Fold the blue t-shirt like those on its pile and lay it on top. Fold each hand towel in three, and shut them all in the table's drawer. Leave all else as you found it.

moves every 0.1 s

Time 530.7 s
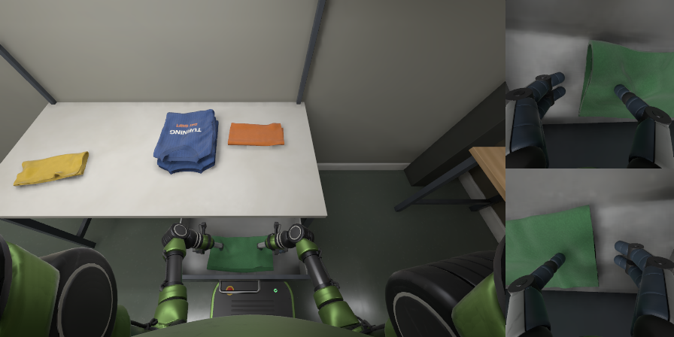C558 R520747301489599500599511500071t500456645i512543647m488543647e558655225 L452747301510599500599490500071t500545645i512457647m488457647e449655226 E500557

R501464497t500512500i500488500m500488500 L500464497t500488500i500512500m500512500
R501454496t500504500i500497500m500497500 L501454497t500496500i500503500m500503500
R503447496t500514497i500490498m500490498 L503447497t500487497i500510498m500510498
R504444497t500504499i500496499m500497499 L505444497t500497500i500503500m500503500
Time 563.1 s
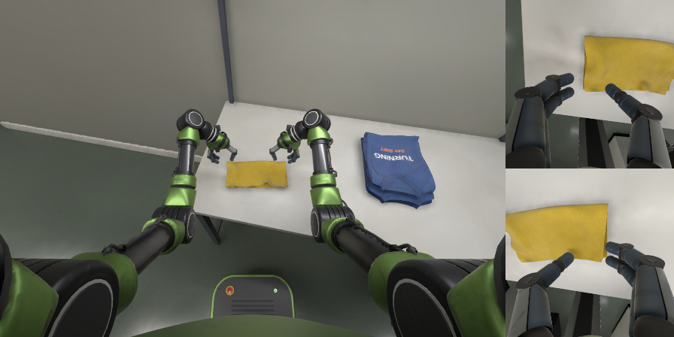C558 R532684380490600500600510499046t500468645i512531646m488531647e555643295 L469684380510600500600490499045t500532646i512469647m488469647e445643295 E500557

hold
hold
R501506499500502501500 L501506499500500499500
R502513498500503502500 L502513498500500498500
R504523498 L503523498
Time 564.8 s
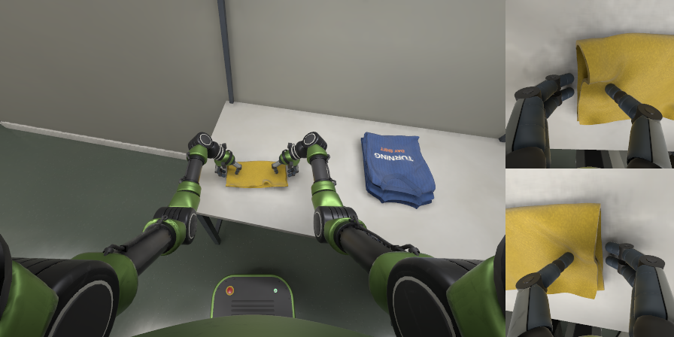C558 R537712380489599500599511497046t500468645i512531646m488531647e557643294 L472712380511599500599489499045t500531645i512469647m488469647e446643295 E500557

Rt500500501 Lt500501500
R500501499
hold
Rt500501500
hold
Rt500506500i500495500m500495500 L501501499t500496500i500505500m500505500
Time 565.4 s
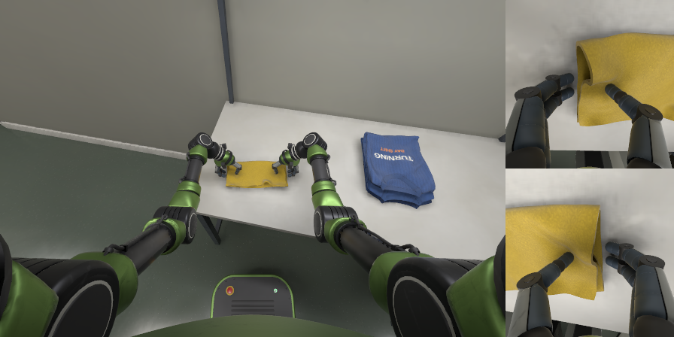C558 R537712381488599500599512497046t500468646i512531646m488531647e557643295 L472712380512599500599488499045t500531645i512469647m488469647e445643295 E500557

R498500499t500505500 L502501499
R497500499t500505500m500495500 L503501499t500496500i500505500m500505500
R497501499t500505500i500496500m500495500 L503501499t500496500i500505500m500505500
R497501499t500505500i500496500m500495500 L503501499t500496500i500505500m500505500
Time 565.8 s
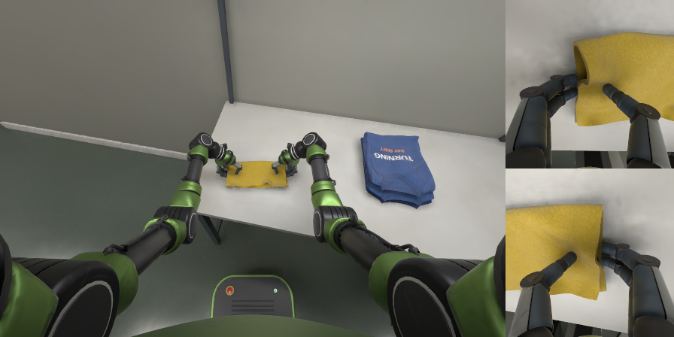C558 R536712381488599500599512497035t500472646i512525646m488525647e556643295 L473712380512599500599488499034t500527645i512476647m488476647e446643295 E500557

R496501499t500505500i500496500m500495500 L503501499t500496500i500505500m500505500
R496501499t500506500i500496500m500495500 L503501499t500496501i500505500m500505500
R496501499t500506500i500496500m500495500 L503501499i500505500m500505500
R496501499t500506500i500496500m500494500 L503501499t500496500i500505500m500505500
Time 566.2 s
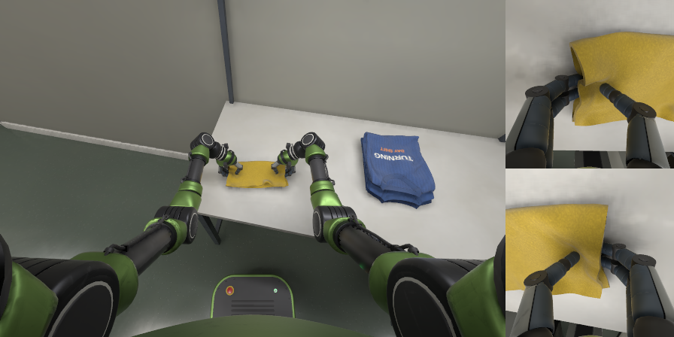C558 R535712381488599500599512497026t500477646i512520646m488520647e556643295 L475712380512599500599488499024t500523645i512481647m488482647e446643295 E500557

R496501499t500506500i500496500m500494500 L503502499t500495500i500505500m500505500
Rt500506499i500495500m500494499 L504502499i500505500m500505500
R497502499t500506499i500495500m500494499 L504502499t500496500i500505500m500505500
R497502499t500501500i500495500m500494500 L503502499t500496500i500505500m500505500
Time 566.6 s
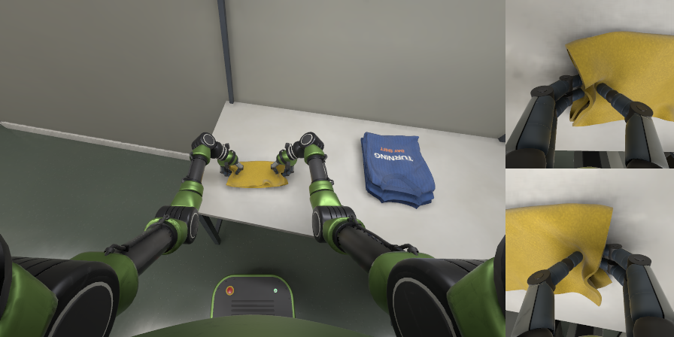C558 R533712381488599500599512497016t500482646i512516647m488514647e555643295 L476712380512599500599488499015t500518645i512487647m488486647e447643295 E500557

R496502499i500495500 L503502499t500496501i500505500m500506500
R496501499i500495500m500494500 L503502499i500506500m500506500
R496502499i500494500m500493499 L504502499t500501500i500507499m500507499
R496502499i500494500m500492499 L504503499i500508499m500508499
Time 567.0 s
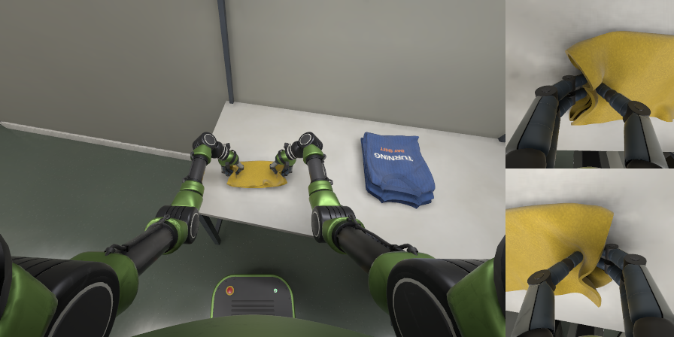C558 R532712381488599501599512497013t500481646i512512647m488511648e555643295 L477712380512599500599488499011t500518646i512490648m488490648e447643296 E500557

R496502499i500493499m500492499 L504503499i500508499m500508499
R496502499i500493499m500492499 L504502498i500508499m500507499
Ri500492499m500491498 Lt500499500i500508499m500507499
Lt500493498i500507497m500507497
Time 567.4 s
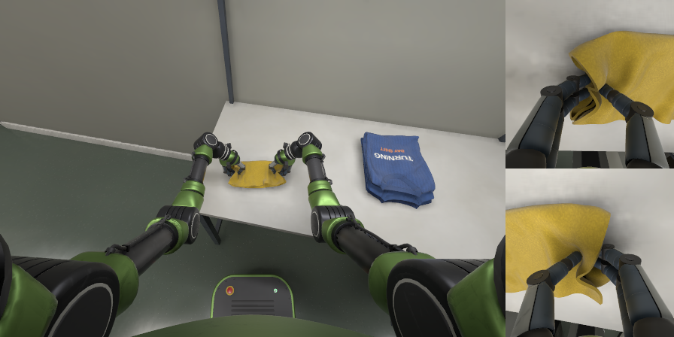C558 R532712381488599501599512497011t500479646i512507648m488507648e555643295 L478712380512599500599488499010t500521646i512494648m488495648e448643295 E500557

Ri500492499m500496498 Lt500481493i500515492m500515493
Rt500513495i500490495m500488494 L500503499t500471486i500522487m500522487
R499502498t500524490i500482490m500480490 Lt500470484i500523486m500523486
Rt500531484i500477485m500474485 Lt500471485
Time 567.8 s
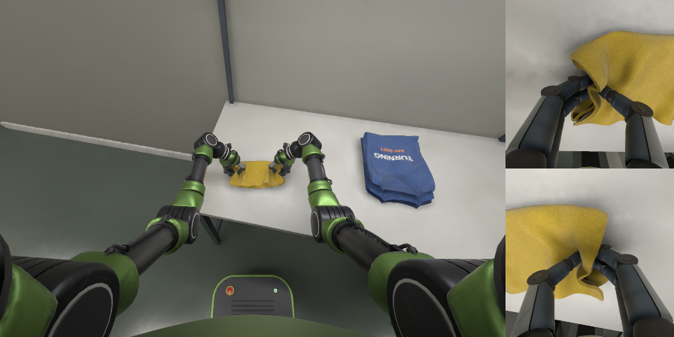C558 R531712381488599501599512497004t500483645i512503646m488504647e555643295 L478712380512599500599488499004t500518644i512496646m488497646e448643296 E500557

Ri500479487 Lt500472486m500522487
Ri500480488m500476486
Rt500527486
R499500499 L499501499
R500494498 L499495498
R500487497 L499488498
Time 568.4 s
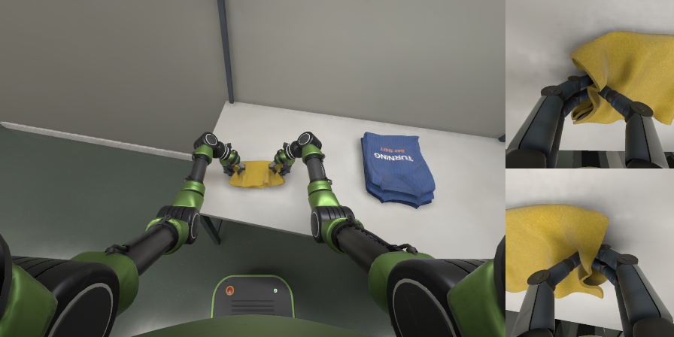C558 R531711381489599500599511497002t500483644i512502645m488504647e555643295 L478711380512599500599488499004t500518644i512497646m488497646e448643295 E500557

R501476495500499499500 L499477497
R500467493500498499500 L498467495
R500462489 L497461490500500501500i500521488
R498462485500498500500 L496461486
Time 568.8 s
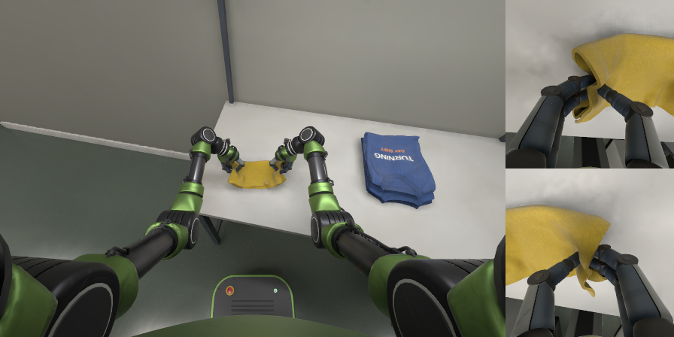C558 R531701378489599500599511498002t500483644i512502645m488503647e554645291 L477701378511599500599489499004t500518644i512497646m488497646e447645292 E500557

R496466480500498500500 L494465480
R493471474 L492472474
R491478469 L490478469
R489483464 L489483465
